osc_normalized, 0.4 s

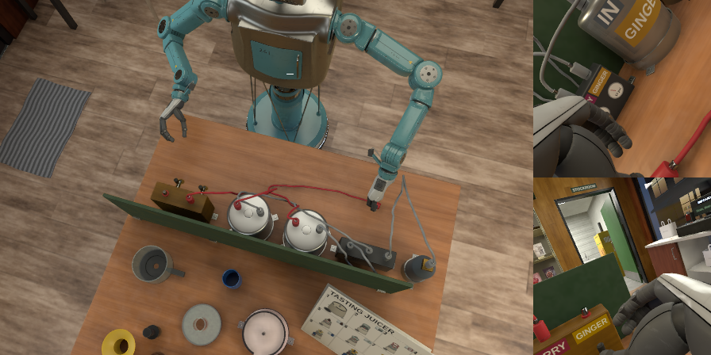R 526 -268 993, 73 56 -40, 65 -75 14, 31, tips 15 24 124, 21 70 125, 4 70 126. L 525 496 865, 5 20 -98, -97 23 0, 31, tips 15 -24 124, 22 -69 125, 4 -70 125. Base. Camera 1039 300 2409, -30 -14 -94, -29 96 -5

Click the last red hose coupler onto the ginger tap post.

[0.000, 0.000, 0.000, 0.000, 0.000, 0.000, 0.36, 0.000, 0.000, 0.000, 0.000, 0.000, 0.000, 0.000, 0.000, 0.000, -0.013, 0.019, -0.057, 0.001, -0.013, 0.013, 0.37, 0.000, 0.000, 0.000, 0.000, 0.000, 0.000, 0.000, 0.000, 0.000, 0.000, 0.000, 0.000]
